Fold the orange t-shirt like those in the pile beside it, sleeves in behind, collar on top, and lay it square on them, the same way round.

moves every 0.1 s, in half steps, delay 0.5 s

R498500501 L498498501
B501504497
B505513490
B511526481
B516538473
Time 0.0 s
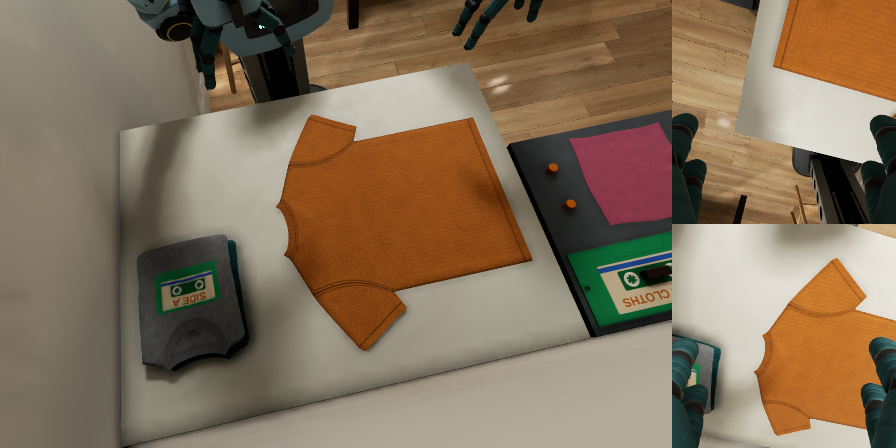C569 R461607362500600500589500546112t519434631i519566631m481566631r481434631e405583403 L566625396500600500411500454112t519566631i519434631m481434631r481566631e550596466

B520548466
B522554461
B524557458
L497498503 B524557458
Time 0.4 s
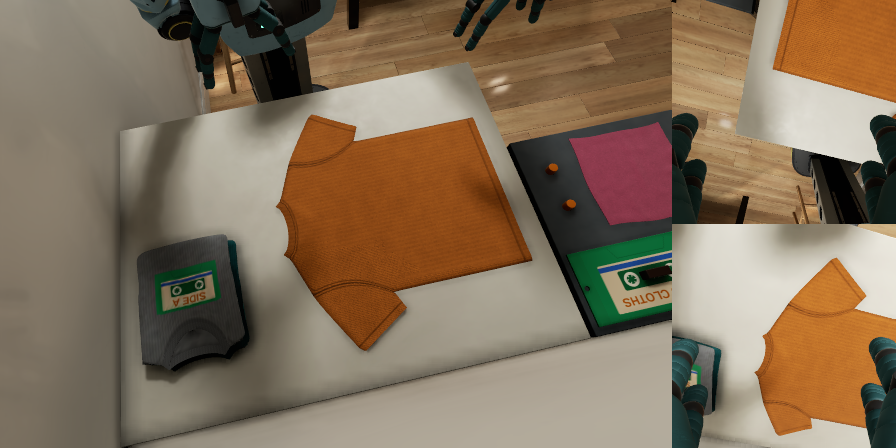C569 R461607362501600500590499544112t519434631i519566631m481566631r481434631e406583404 L567624394501600500410501456112t519566631i519434631m481434631r481566631e552596465

B522553461
B519546466
B515537473
B510526481
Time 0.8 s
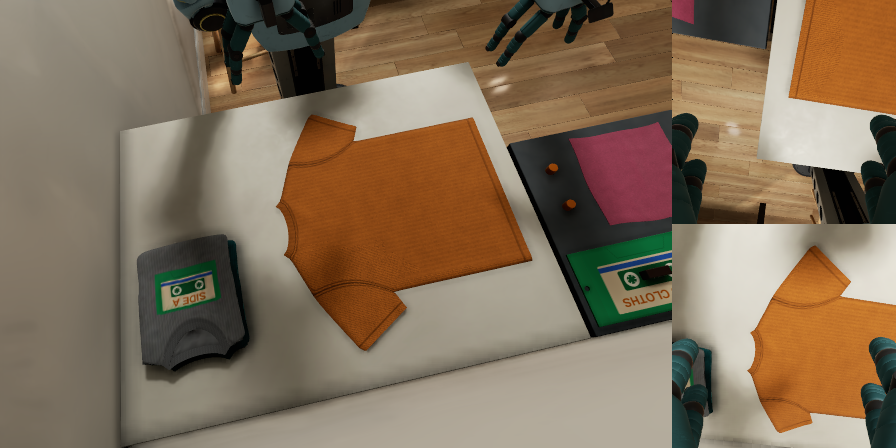C569 R473607362500600500594500535112t519434631i519566631m481566631r481434631e420583410 L582625383500600500406500465112t519566631i519434631m481434631r481566631e571596456

B505513491
hold
hold
hold
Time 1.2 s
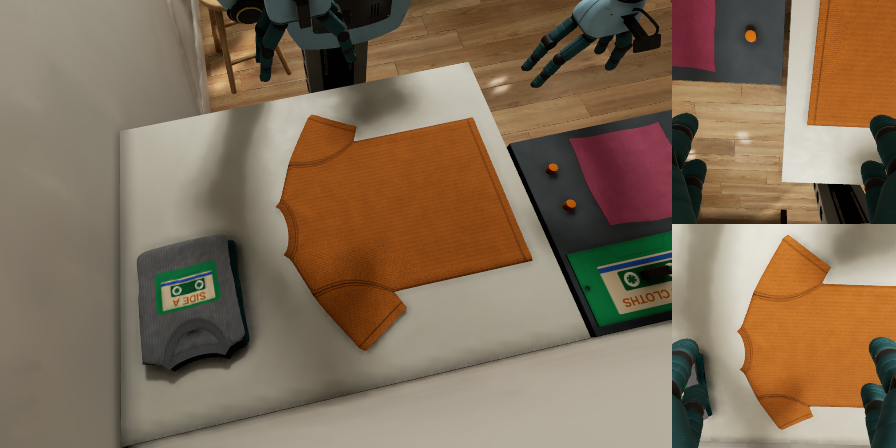C569 R485607361500600500597500524112t519434631i519566631m481566631r481434631e437583415 L595625370500600500403500476112t519566631i519434631m481434631r481566631e593596443

hold
hold
hold
hold
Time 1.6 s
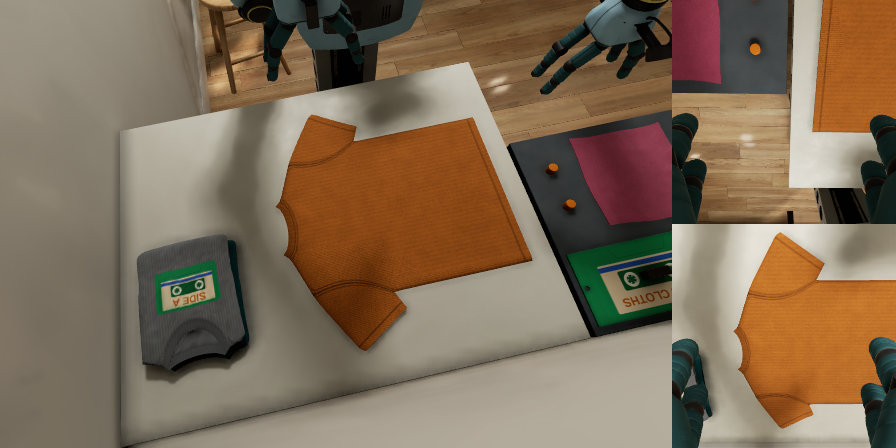C569 R486607361500600500598500522112t519434631i519566631m481566631r481434631e442583416 L596625367500600500402500479112t519566631i519434631m481434631r481566631e599596439

R497504505500496500500t500502500i500498500m500498500r500502500 L497500503500496500500t500498500i500502500m500502500r500497500
R496510507500490500500t500512500i500488500m500488500r500512500e485504494 L497504505500490500500t500488500i500512500m500512500r500488500
R497520512500484500500e472508489 L498510508500482500500t500488500i500512500m500512500r500488500e514510501
R496528516500476500500t500511500i500489500m500489500r500511500e460514486 L496514509500476500500t500489500i500511500m500511500r500489500
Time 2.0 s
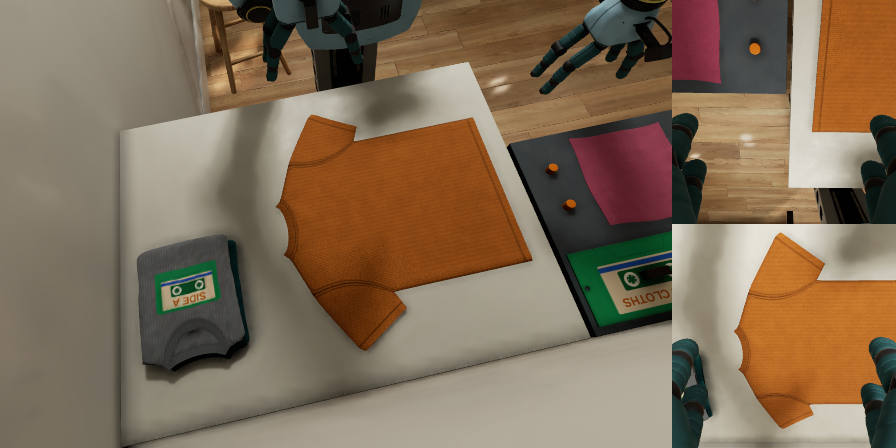C569 R486607361500600500598500522112t519434631i519566631m481566631r481434631e443583416 L597625367500600500402500478112t519566631i519434631m481434631r481566631e599596439

R493536519500470500500t500511499i500490499m500490499r500510499e453518482 L495518513500470500500t500489500i500511500m500511500r500489500
R493542521500462500500t500511500i500489500m500489500r500511500e447522481 L494520515500464500500t500489500i500511500m500511500r500489500e521508514
R492546525500458500500t500511500i500489500m500489500r500511500e444526478 L494522517500458500500t500489500i500511500m500511500r500489500e525512514
R493550527500454498500t500512500i500488500m500488500r500512500e444530476 L494524517500454500500t500489500i500511500m500511500r500489500
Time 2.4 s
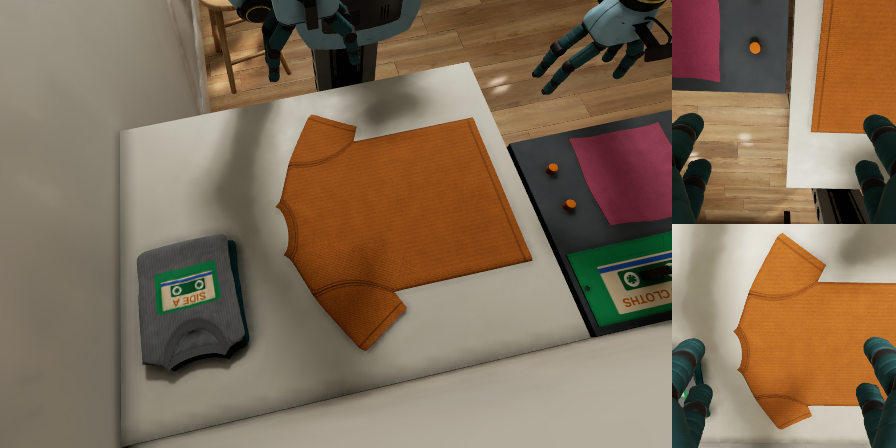C569 R486608362500600500597500524102t519442632i519559632m481559632r481441632e442583416 L596625367500600500403500476102t519559632i519440632m481440632r481559632e599596439

R493552527500454498500t500512500i500489500m500489500r500511500e447534474 L494526517500454500500t500489500i500511500m500511500r500489500
R493552527500454500500t500512500i500489500m500489500r500511500e452532478 L494528517500454500500t500489500i500511500m500511500r500489500e521510515
R491552527500454500500t500505500i500488500m500488500r500512500e457528483 L493528519500454500500t500493500i500512500m500512500r500488500e524514512
R491552527500452500500t500505500i500495500m500495500r500505500e462526488 L493526519500452500500t500495500i500505500m500505500r500495500e522514512
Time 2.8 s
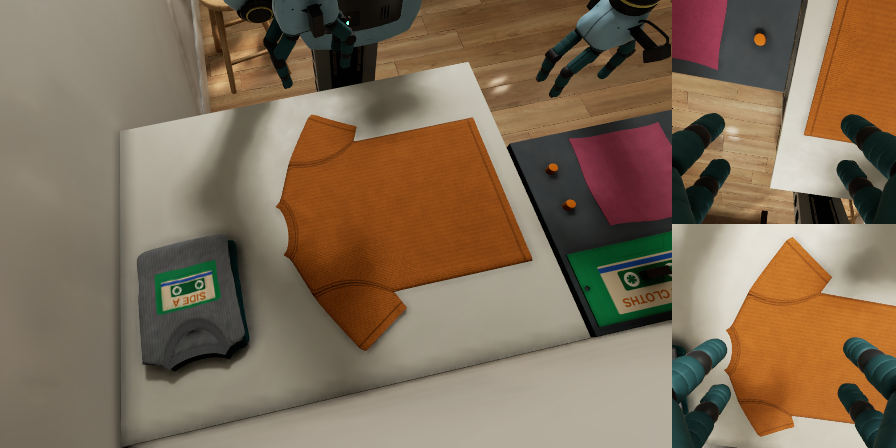C569 R485614364499600500591500541075t519455631i519546631m481546631r481454631e435585414 L596628369500600500409500460075t519545631i519454631m481454631r481546631e602597441

R493554527500452500500i500494500m500494500r500506500e463524493 L493526519500452500500t500496500i500506500m500506500r500494500
R493554527500452500500t500508499i500490498m500490498r500510498 L494526517500452500500t500492498i500510497m500510497r500490497e518512511
R493554527500454500500t500501499i500498499m500498499r500502499 L494526517500454500500t500498499i500502499m500502499r500498499e520516509
R493554527502454500500t500499500i500500499m500500499r500500499 L494526517500454500500i500501500m500501500r500499500
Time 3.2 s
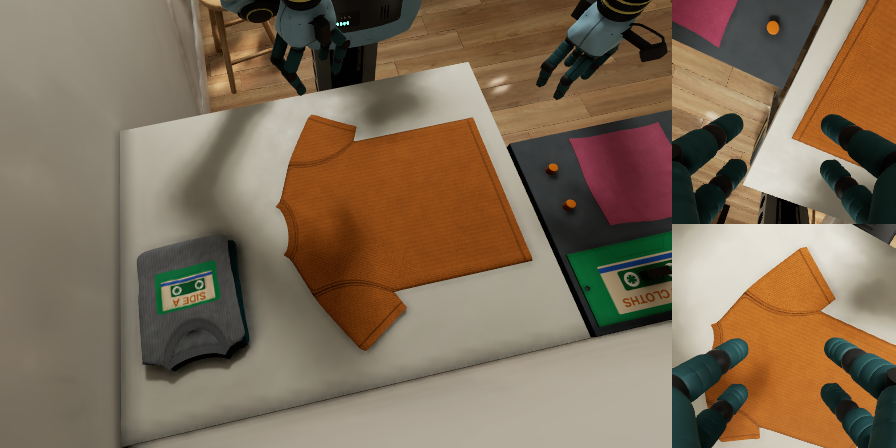C569 R485621368500600500580500560051t519468631i519535631m481535631r481465631e426590411 L595632371500600500420500440052t519533631i519465632m481465632r481535632e606598444

R491554527500454500500i500502501m500502501r500498501 L494526517500454500500i500498501m500498501r500502501
R491552529500452498500 L494526517500452500500t500501501e516514510
R491552529500452498500 L493526519500452500500e518518509
R493552527502454500500 L493526519500454500500
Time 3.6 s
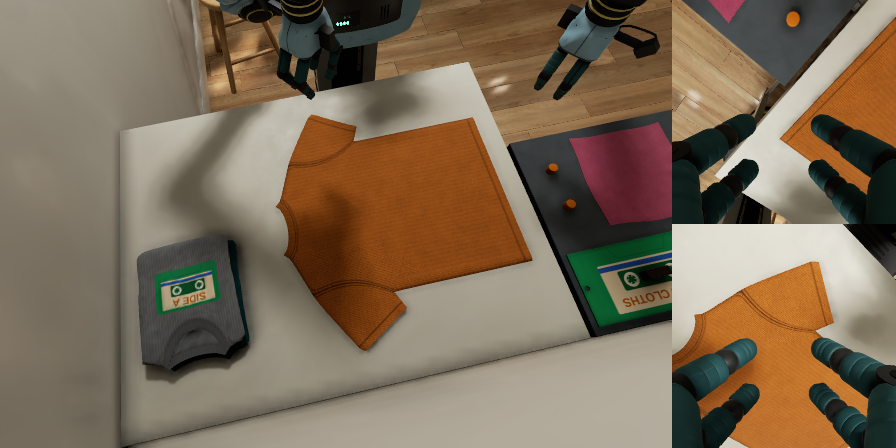C569 R483631372500600499559501581033t519476631i519524631m481524631r481476631e420594409 L594637374500600500441500419033t519524631i519475630m481475630r481524630e609600446

R493552527502454500500 L494526517500454500500
R494550525500456500500 L494526517500456500500e515514508
R492546523500460500500 L494522515500460500500e517518504
R495538519500466500500 L495518513500466500500
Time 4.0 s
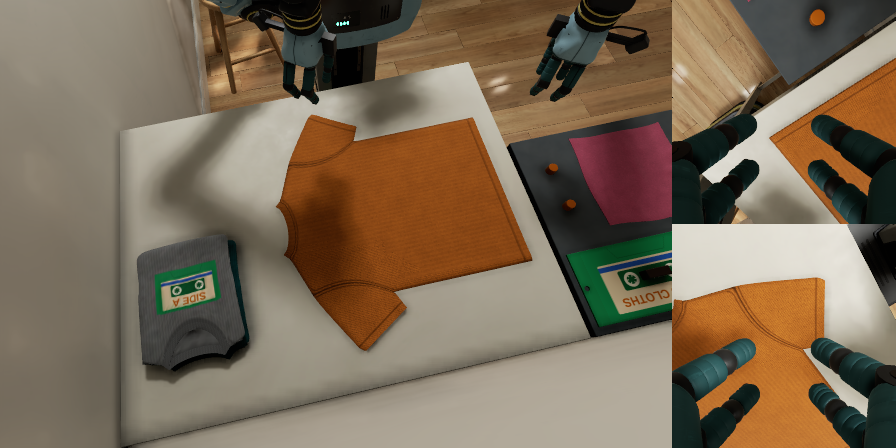C569 R482640376500600499536501593037t519473631i519526631m481526631r481474631e415598408 L593641376500600500464500407036t519526631i519474631m481474631r481526631e612602449

R496530516500474500500 L497514512500474500500
R497522514500480500500 L498510508500480500500
L499506506
R497506505
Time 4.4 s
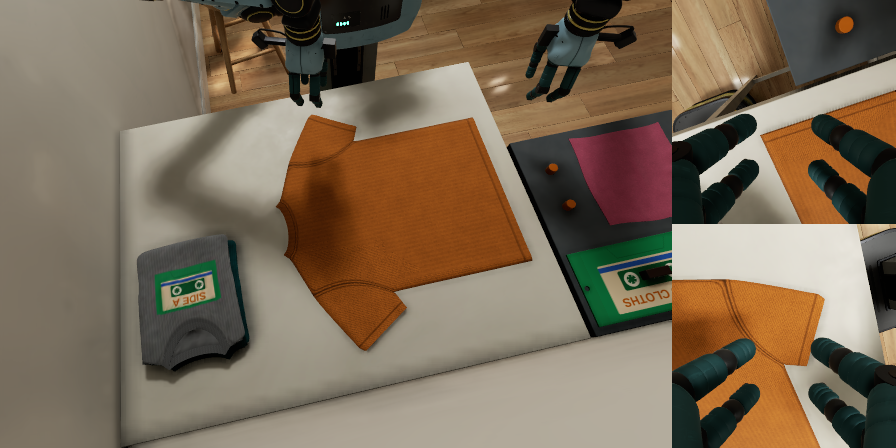C569 R481648380500600500512500599037t519473631i519526631m481526631r481474631e411602407 L592646379500600500488500401036t519526631i519474631m481474631r481526631e615605450

hold
hold
R500500502
hold
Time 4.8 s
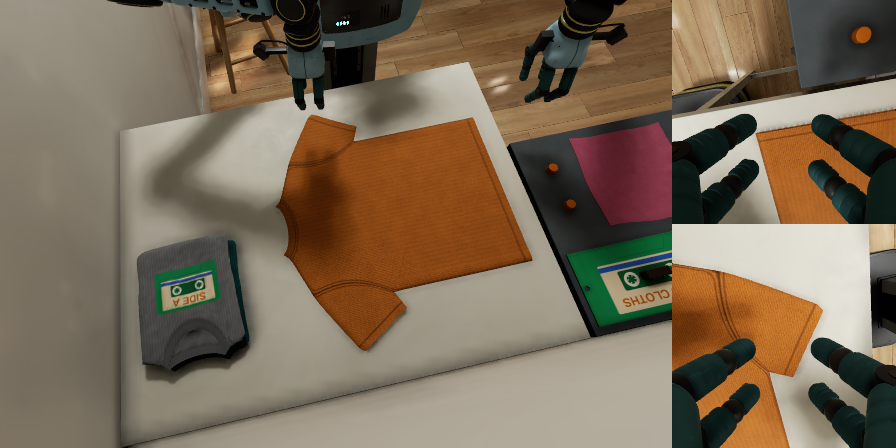C569 R481653383500600500497500600037t519473631i519526631m481526631r481474631e409605406 L592648380500600500503500400036t519526631i519474631m481474631r481526631e617607451

hold
hold
hold
R499498504 L497498503
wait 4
R497504503500498500500 L493502504500498500500
R499510506500496500500 L484508504
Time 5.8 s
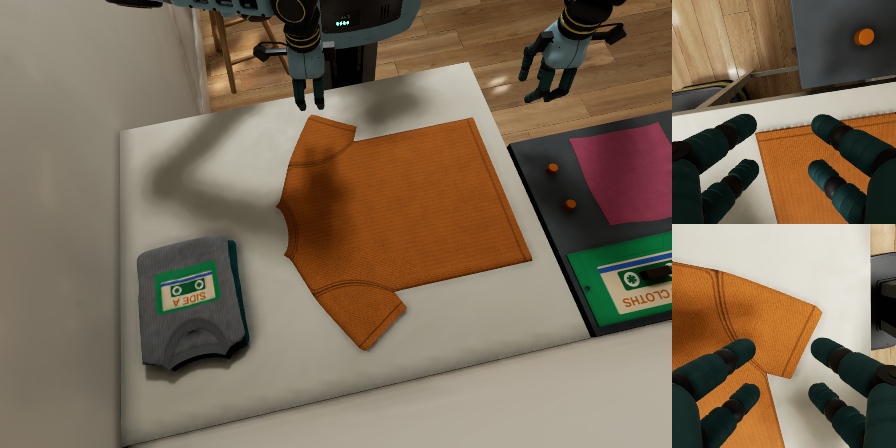C569 R481654383500600500496500600037t519473631i519526631m481526631r481474631e408605406 L592648380500600500504500400036t519526631i519474631m481474631r481526631e617607451

R498520508500494500500 L473516508500496500500
R498526510500494500500 L465524508500494500500
R497534512500492500500 L456532510500492500500
R497538514500490500500 L452538511500492502500
R497542514500488500500 L450542512500490502500
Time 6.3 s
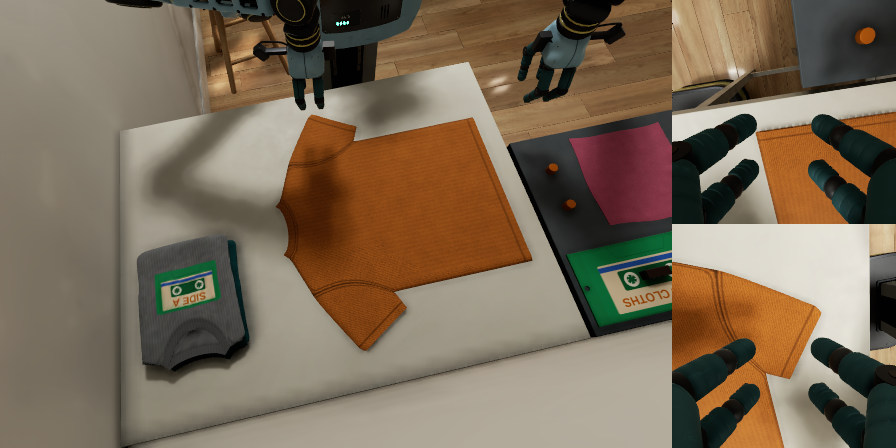C569 R481654383500600500495500600037t519473631i519526631m481526631r481474631e408605406 L591649381500600500505500400036t519526631i519474631m481474631r481526631e617607452

R497544514500488500500e494510499 L452544513500490502500e502514484
R499544512500488498500 L454546511500490500500e502516482
R500544510500488500500 L458548510500490500500
R500544508500490500500 L461550509500490500500
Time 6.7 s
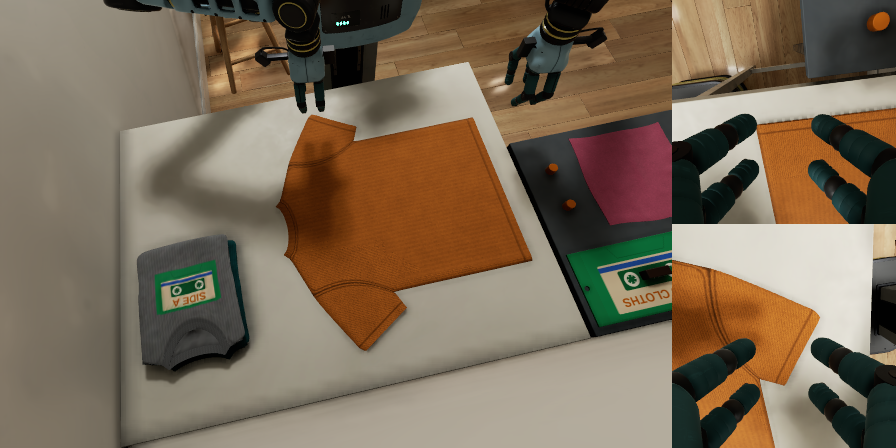C569 R480658384500600500492500600037t519473631i519526631m481526631r481474631e407607406 L586653382501600500508500400036t519526631i519474631m481474631r481526631e617607451

R499544506500490500500 L465552508500490502500
R499544506 L469554507500492502500
R499544504 L473554508500492502500
R499544504498496500500 L478556507
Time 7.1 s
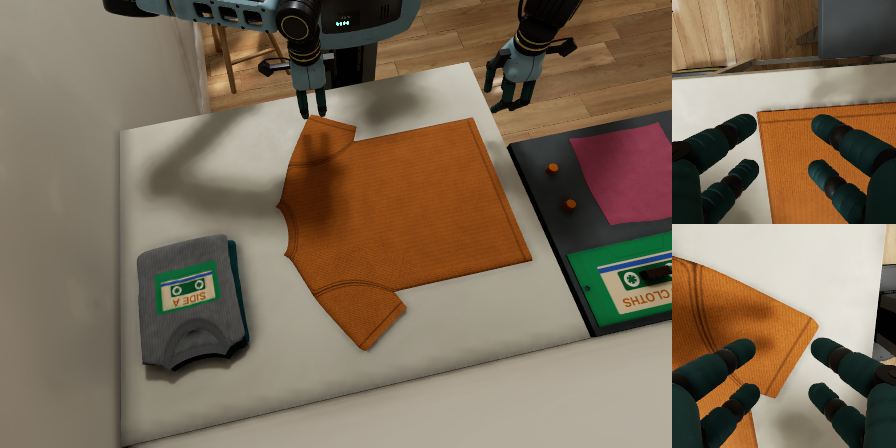C569 R480665386500600500485500599037t519473631i519526631m481526631r481474631e406609405 L578660383500600500513500401036t519526631i519474631m481474631r481526631e617608449

R499544504 L480558507500496500500
R500542502 L484556506
R499536504 L486552505500498500500
R500528502 L491542504
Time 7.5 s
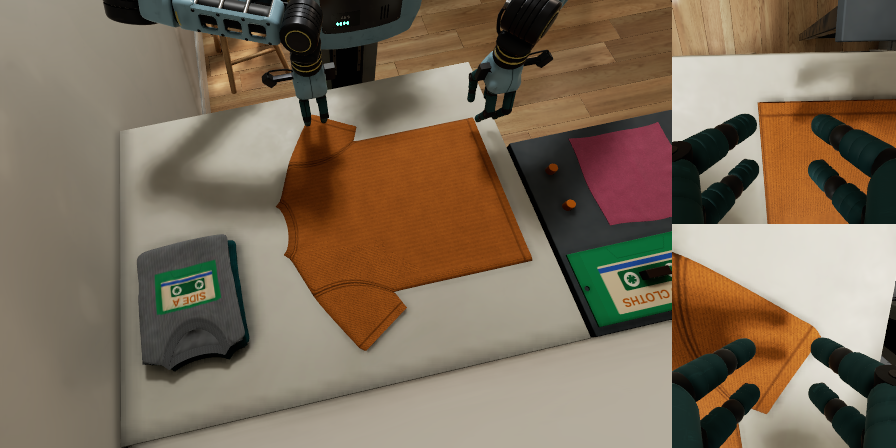C569 R480673387500600500480500598037t519473631i519526631m481526631r481474631e406611404 L573668384500600500518500402036t519526631i519474631m481474631r481526631e617610447

R500522502500498500500 L493532502500498500500
L498520501
hold
hold
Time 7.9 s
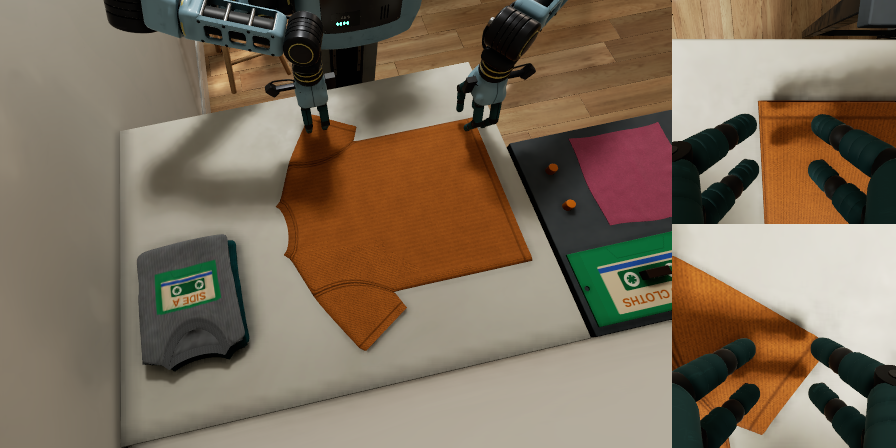C569 R480680387500600500479500598037t519473631i519526631m481526631r481474631e406613402 L570678385500600500521500402036t519526631i519474631m481474631r481526631e617612444

L500500502
hold
hold
R500502500 L500502502
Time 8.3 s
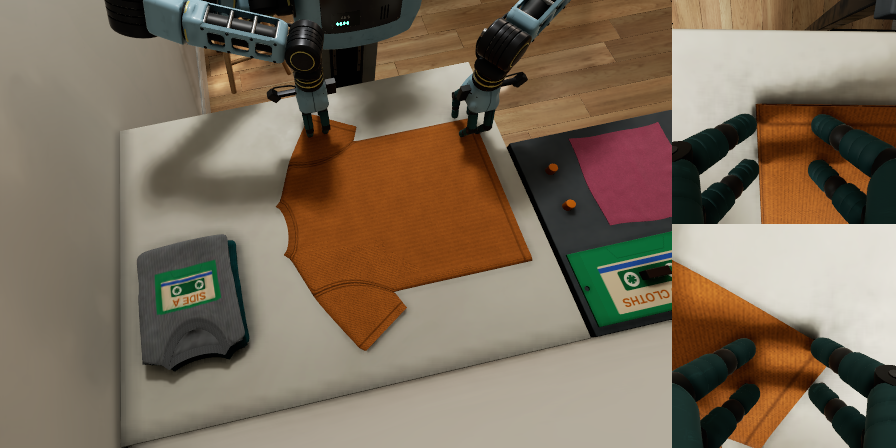C569 R480683387500600500478500598037t519473631i519526631m481526631r481474631e406614401 L569683385500600500522500402036t519526631i519474631m481474631r481526631e617613442

R500504500 L500504500
R500508500 L500506500
R500508498 L500508498
R500508498 L500508498
R500506498 L502508499
hold
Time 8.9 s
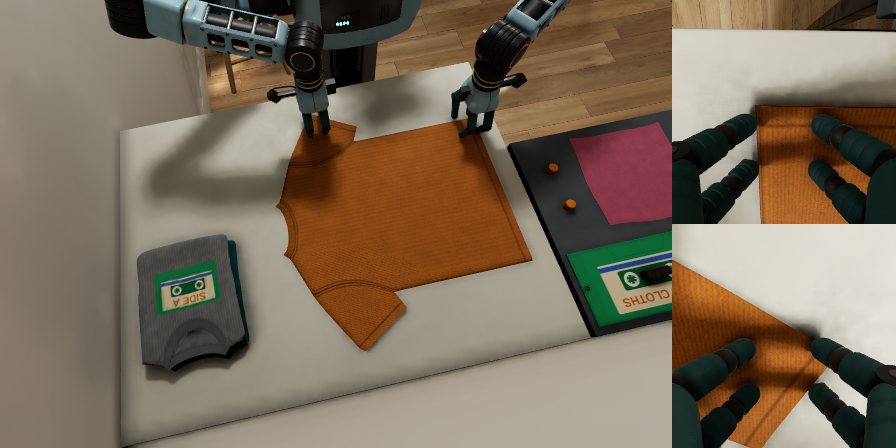C569 R480683387500600500478500598037t519473631i519526631m481526631r481474631e406614401 L569683385500600500522500402036t519526631i519474631m481474631r481526631e617613442

R500504500r500499500 Lt500501500r500501500
hold
Rt500501500m500500499
Rr500498500
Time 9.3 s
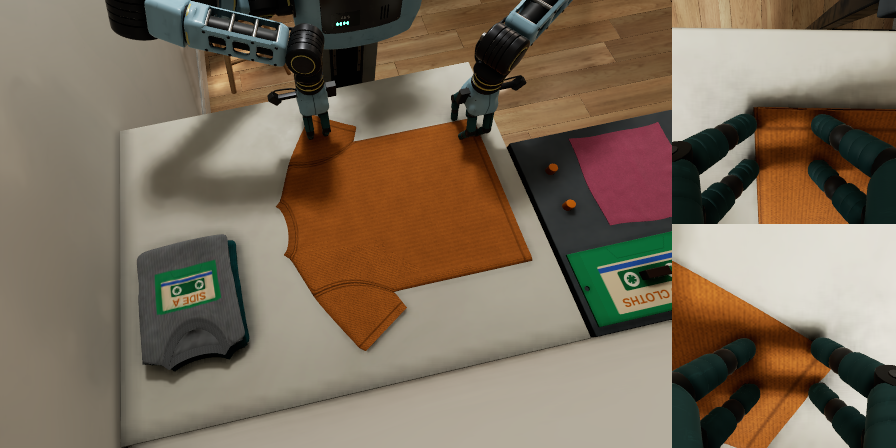C569 R480685387500600500478500598037t519473631i519526631m481526631r481474631e407614400 L569685385500600500522500402036t519526631i519474631m481474631r481526631e617614442

Lt500502500
Rt500501500i500498500r500499500 Lt500500501i500501500m500501500r500500501
Rt500505500i500494499m500496500r500504500 L500504500t500496500i500505500m500505500r500496500
R500502498 L500504498
R501502496t500505500i500494499r500504500 L501504496t500495500i500505500m500505500r500495500
R501502494t500505500i500495500m500496500r500504500 L501502496t500495500i500505500m500505500
R501502494t500505500r500504500 L501502496t500495500i500505500m500505500r500496500
R501502494t500505500i500496500m500496500r500504500 L501502496t500495500i500505500m500505500r500496500
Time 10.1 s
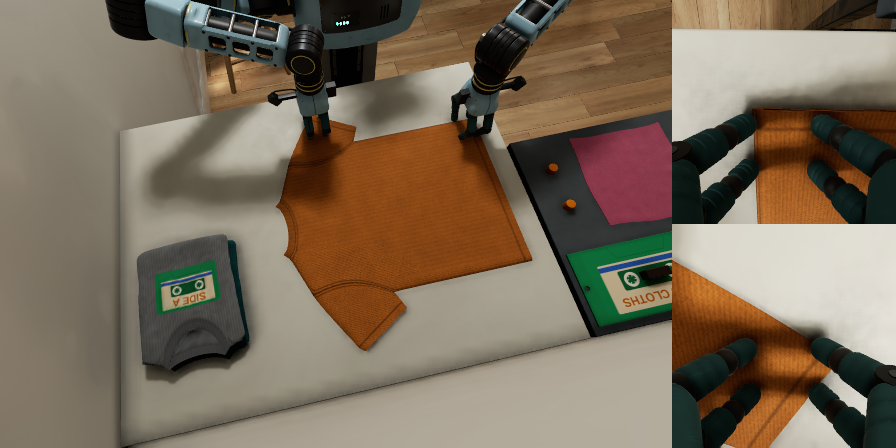C569 R480685386500600499478501598035t519474631i519526631m481526631r481475631e407615400 L569685384500600500521500402035t518525631i519474631m481474631r481525631e617614442

R501502494t500505500i500496500m500496500r500504500 L501502496t500495500i500505500m500505500r500496500
R501502494t500505500i500496500r500504500e504494499 L501502496t500495500i500505500m500505500r500496500
R501502494t500505500i500496500m500496500 L501504494t500495500i500505500m500505500r500496500
R501502494t500505500i500496500r500503500 L501504494t500495500i500505500m500505500r500496500
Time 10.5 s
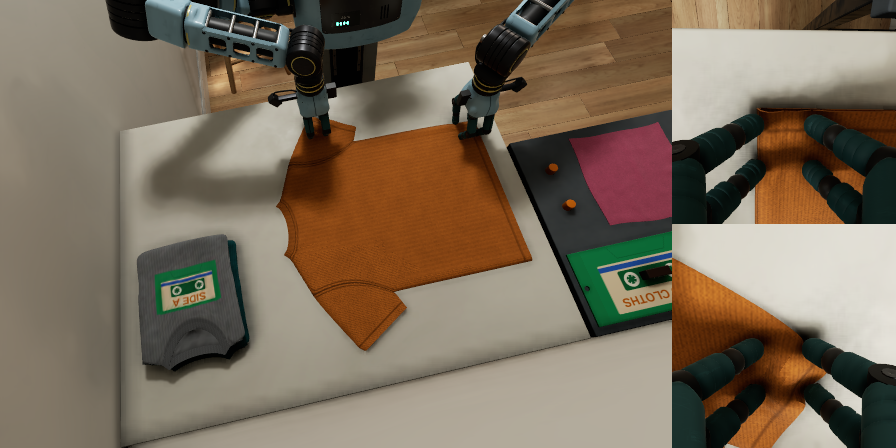C569 R480685386500600499478501598024t519480631i519519631m481522631r481479631e407614400 L569685383500600499521499402025t518520631i519479631m481480631r481521631e617614441

R501502494t500505500i500496500m500496500r500503500 L501502494t500495500i500506500m500505500r500496500
R501502494t500505500i500496500m500496500r500498500 L501502494t500495501i500506500m500506500r500502501
Rt500505500i500496500r500497501 Lt500495500i500506499m500506499
Rt500505500i500496500m500496500 Lt500495499i500507499m500506499
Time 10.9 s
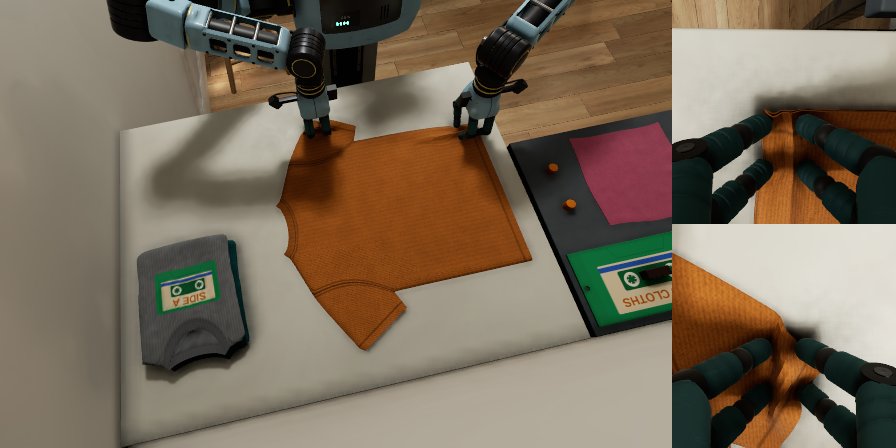C569 R481685384500600500478500598014t519485631i519515631m481518631r481484630e407614400 L569685382500600500521500402013t518515631i519485631m481485631r481517631e616614441

Rt500505500i500495500m500496501 Lt500498499i500507499m500506499
Rt500500499i500499500 Li500502499m500505500r500501500
Rt500500499m500496500 Lm500505500
Rm500494500 Li500504498m500502499r500499499
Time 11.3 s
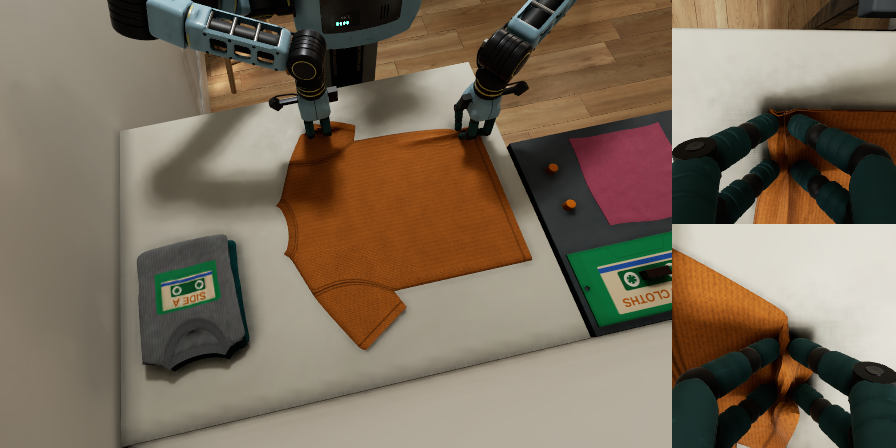C569 R481685383500600500478500598004t519491631i519511631m481514631r481487630e408614399 L570685381500600500522500402004t518509631i519489632m481490632r481513631e616614440

Lt500487494i500523489m500518490r500480492
Rm500495500 Lt500477486i500537475m500532476r500466480
Ri500498499r500501500 Lt500470480i500543464m500538466r500459470
Rt500512494i500480490m500482490r500518492
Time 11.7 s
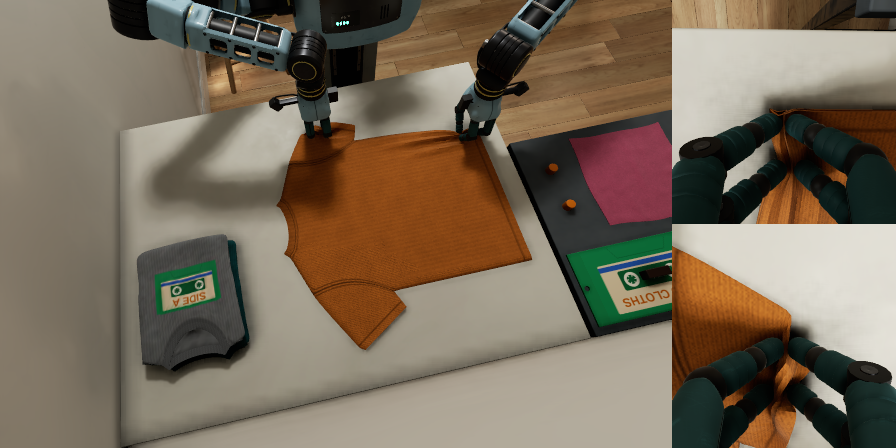C569 R481685383500600499478501598002t519492632i519510632m481510631r481484631e408614399 L570684381500600500521500402001t518508632i519491632m481495631r481516631e616614440

Rt500522487i500465477m500468476r500534481 Lt500471480
R500498502t500529480i500458465m500462464r500541469 L501502502
R500492500m500462465r500541470 L501498502
R500480498 L502494500
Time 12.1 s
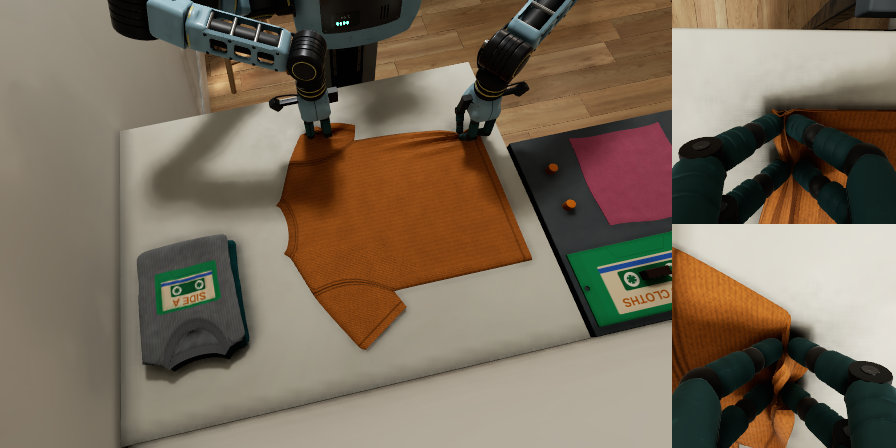C569 R481685383500600500478500598002t519492631i519510632m481505632r481484631e408614399 L570685381500600500521500402000t518508631i519492632m481497631r481513630e616614440

R501470496 L500488498
R501458494 L501482496
R503448488 L501476496
R505440481 L502472492
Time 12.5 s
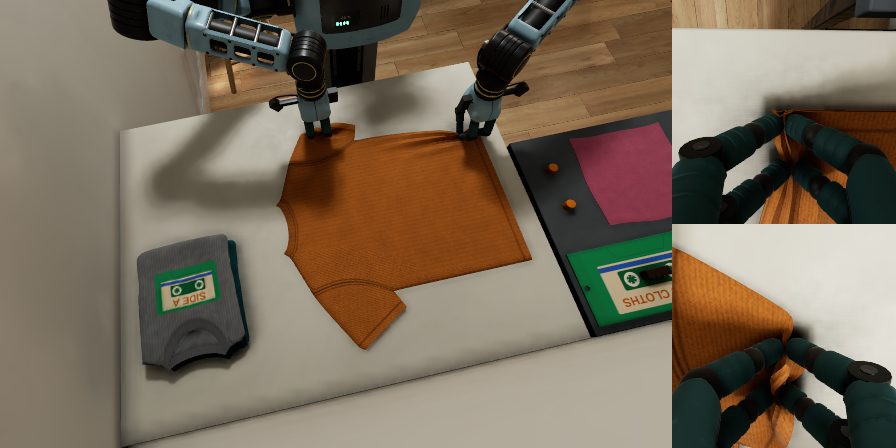C569 R481685383500600500478500598000t519493631i519508631m481502631r481486630e408614399 L570685381500600500522500402000t519507631i519492632m481498631r481513630e616614440

R507436473 L502470490
R509436465 L503470486
R510436459 L504470484
R510440451 L504472483
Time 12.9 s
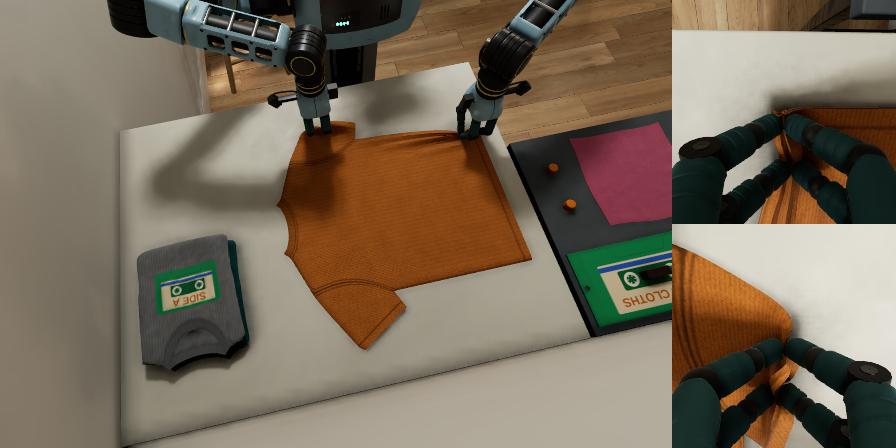C569 R481680382500600500478500598000t519493631i519508631m481502631r481486630e408613400 L570683380500600500522500402000t519507631i519492632m481498631r481513630e616614440

R512444445e531480491 L503474480
R513450439e533480490 L503476478
R514454435 L505478479
R515460432 L506482477
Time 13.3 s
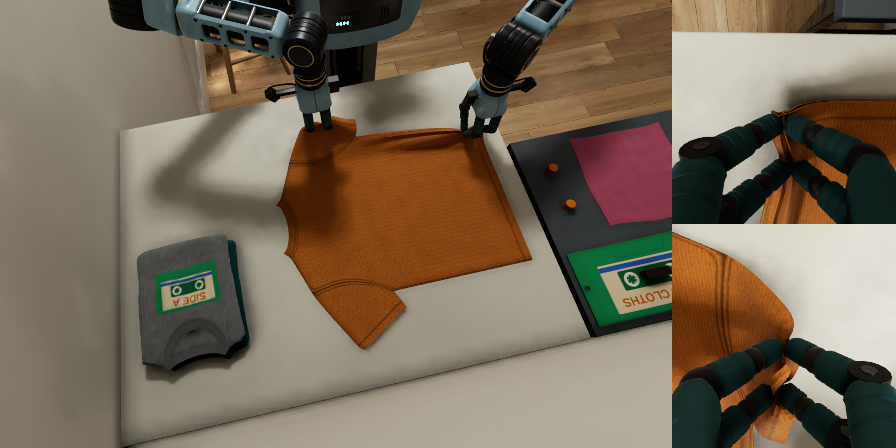C569 R482670377500600500478500598000t519493631i519508631m481502631r481486630e409611401 L570678378500600500521500402000t519507631i519492632m481498631r481513630e615613440

R515468430 L506484477
R516476428 L506488475
R516482426 L506490475
R513488439 L505492479
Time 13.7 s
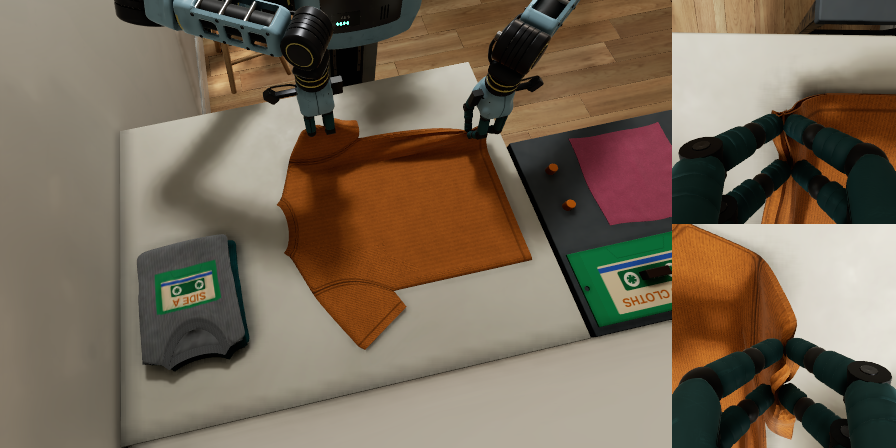C569 R484661368500600500478500598000t519493631i519508631m481502631r481486630e414608399 L571674375500600500522500402000t519507631i519492632m481498631r481513630e614612438

R509494463
R504498484
hold
hold
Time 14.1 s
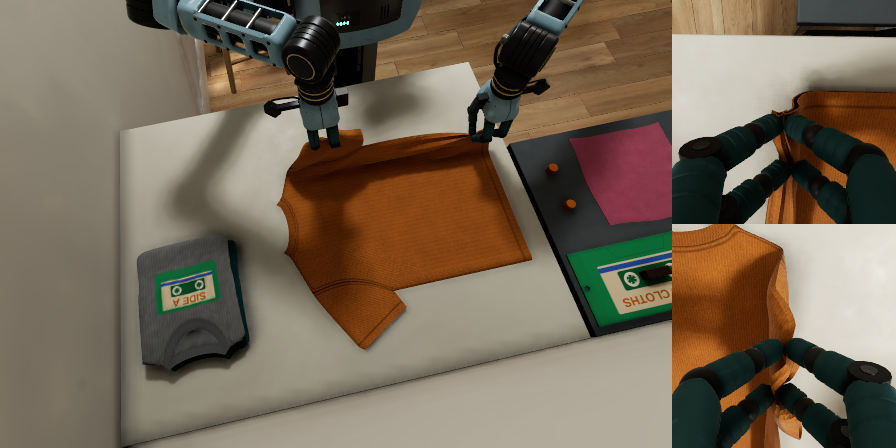C569 R487656356500600501478499598000t519493631i519508631m481502631r481486630e420606396 L572672371500600501522500402000t519507631i519492632m481498631r481513630e612611436

hold
L500500502
hold
hold
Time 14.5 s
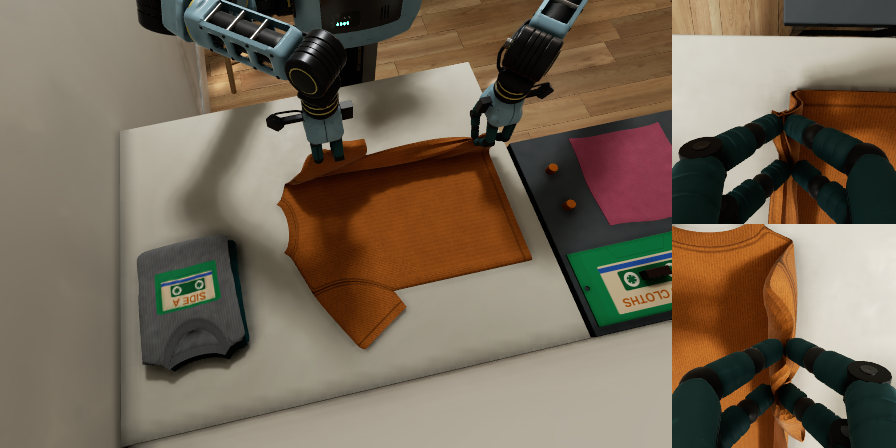C569 R488655350500600500478500598000t519493631i519508631m481502631r481486630e425607393 L573671368500600500522500402000t519507631i519492632m481498631r481513630e611611435

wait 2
R504500476 L501500494
R510502453i500459466 L504500484
R514508435 L503502478
R515516430 L504504476
R515522432 L503506478
R514528434 L505510481
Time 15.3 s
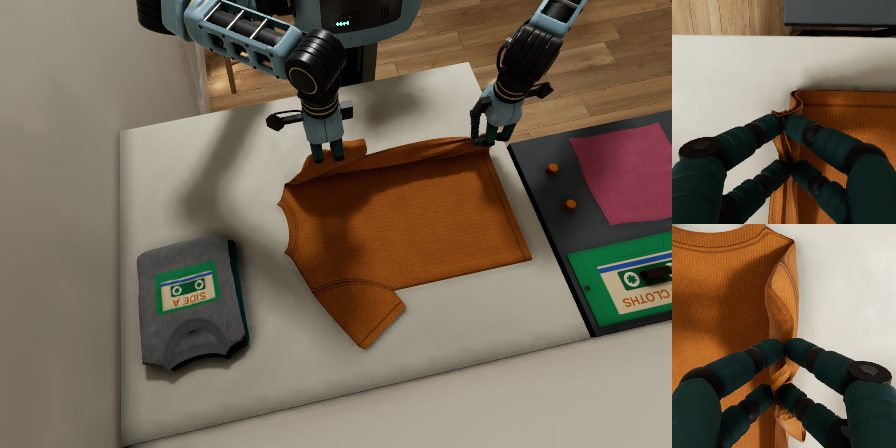C569 R488655350500600500478500598000t519493631i519508631m481502631r481486630e425607393 L573671368500600500522500402000t519507631i519492632m481498631r481513630e611611435

R513534437 L504514483
R512540441 L504516483
R511546447 L504518484
R510552453 L503520486
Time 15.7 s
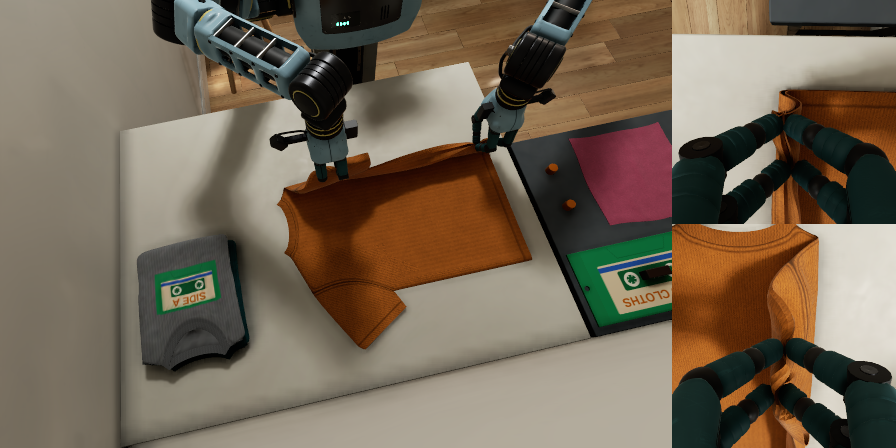C569 R491657340500600500478500598000t519493631i519508631m481502631r481486630e431608390 L573672365500600500522500402000t519507631i519492632m481498631r481513630e609612433

R510558461 L502522490
R508560467 L501522494
R504560474 L501524496
R504558483e517526490 L500522498
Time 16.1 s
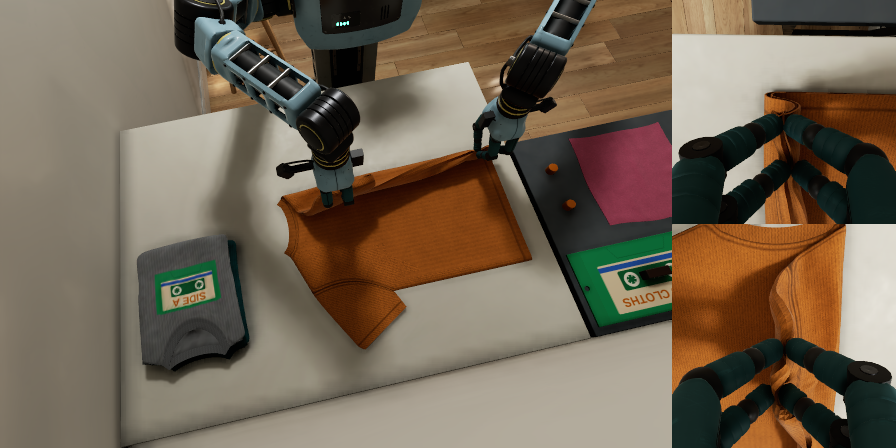C569 R493661331500600501478499598000t519493631i519508631m481502631r481486630e439613386 L574674362500600500522500402000t519507631i519492632m481498631r481513630e608613430

R500552490e510520492 L498520500
R501544496 L498518501
R500536500 L500514502
R500526502 L500510502
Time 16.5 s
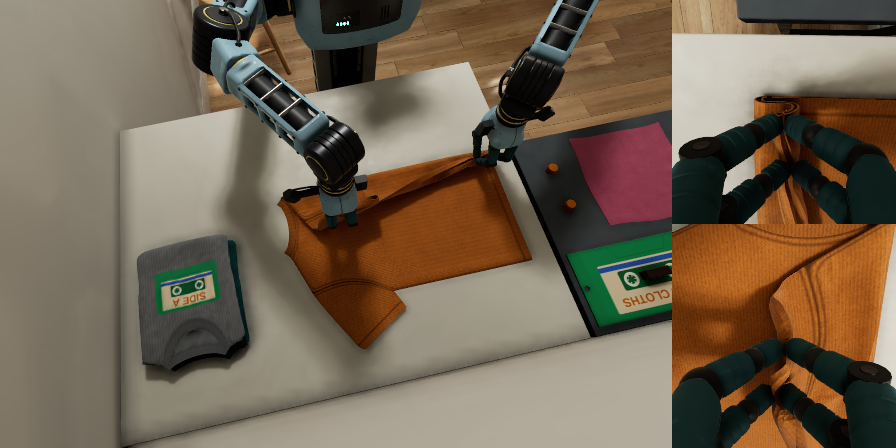C569 R494671323500600500478500598000t519493631i519508631m481502631r481486630e445618382 L574678360500600500522500402000t519507631i519492632m481498631r481513630e608614429

R500516502 L500506502
hold
hold
hold
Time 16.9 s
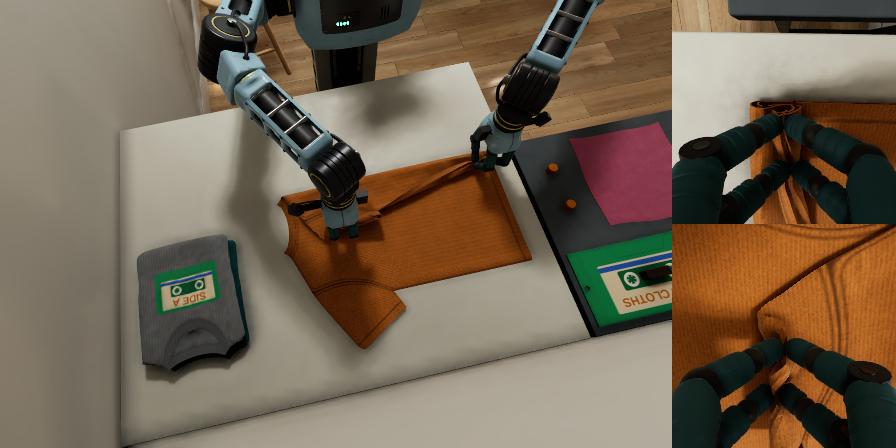C569 R495680321500600500478500598000t519493631i519508631m481502631r481486630e447622381 L574681359500600500522500402000t519507631i519492632m481498631r481513630e608616428

hold
R496492507 L500496502
R495484513 L499494504
R495472521 L499488506
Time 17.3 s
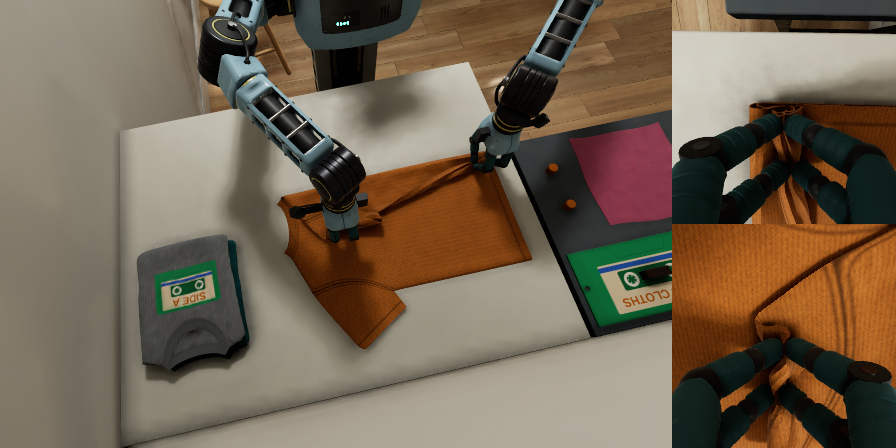C569 R495682321500600500478500598000t519493631i519508631m481502631r481486630e447623381 L574682359500600500522500402000t519507631i519492632m481498631r481513630e608616428

R493460529 L498484508
R492450539 L497480512
R489444545 L497478514
R489442551 L496478516e500486510
R487442552 L496478516
R487444552 L496480517
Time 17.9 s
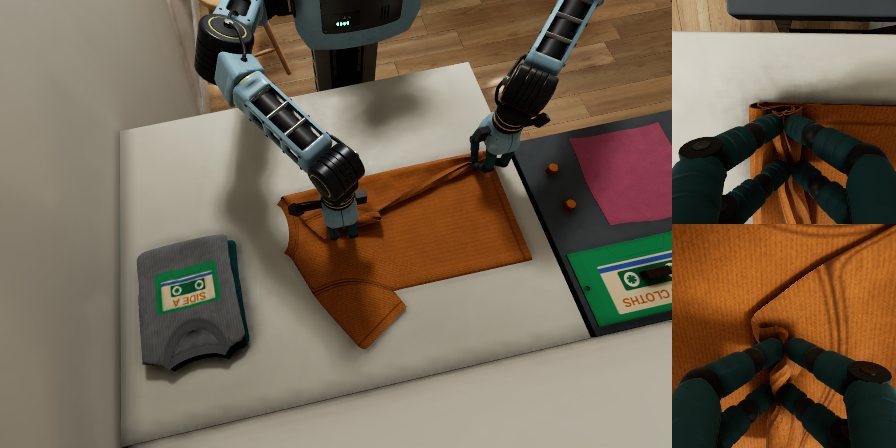C569 R494681322500600500478500598000t519493631i519508631m481502631r481486630e445622381 L574682360500600500522500402000t519507631i519492632m481498631r481513630e608616428

R487448552 L495482519
R487452552 L497484520
R488454555 L495486521
R488456555 L495488521
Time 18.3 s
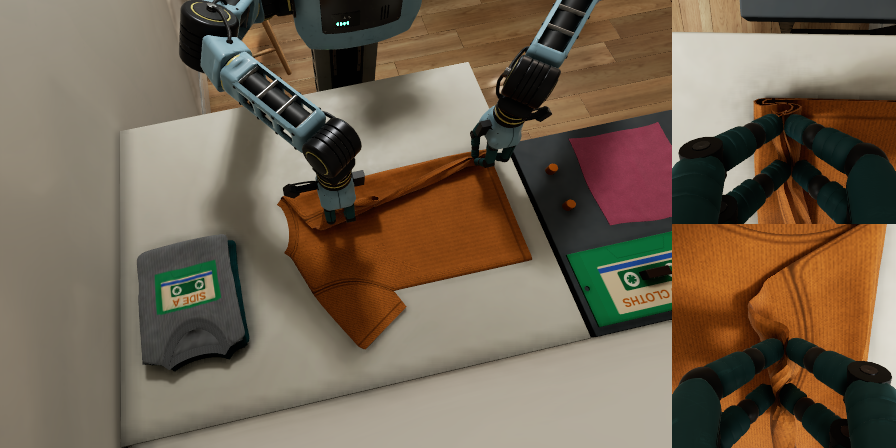C569 R493673328500600499478501598000t519493631i519508631m481502631r481486630e439616384 L574678361500600500522500402000t519507631i519492632m481498631r481513630e609615429

R488458555 L494490523
R488462555e473478524 L493492527
R487466554e473480524 L495494530
R488478555e474484522 L495498530
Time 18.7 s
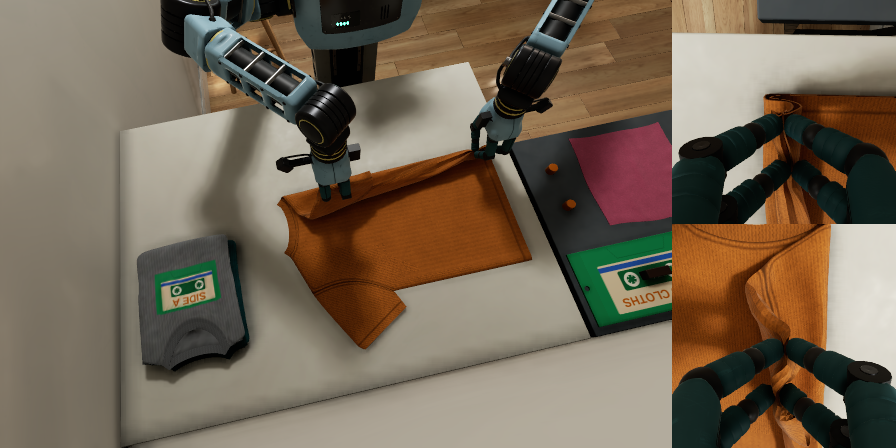C569 R491664336500600499478501598000t519493631i519508631m481502631r481486630e433612387 L573676364500600500522500402000t519507631i519492632m481498631r481513630e609613431

R487492552 L495502528
R489504545 L494508523
R491512537 L495512519
R493516529 L496514516
